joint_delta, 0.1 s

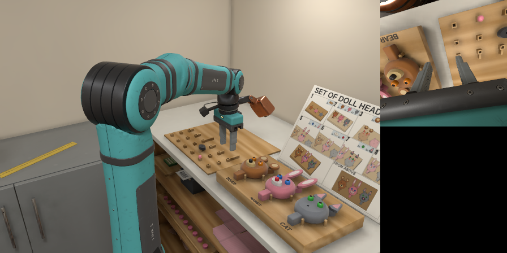R joints -45 -5 113 0 72 35, 441 374 105, 0 -1 -100, -17 99 -1, 48. Base. Camera -10 -617 666, 28 87 -41, 95 -32 -3

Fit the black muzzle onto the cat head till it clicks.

R447536482505479552500 B500500500
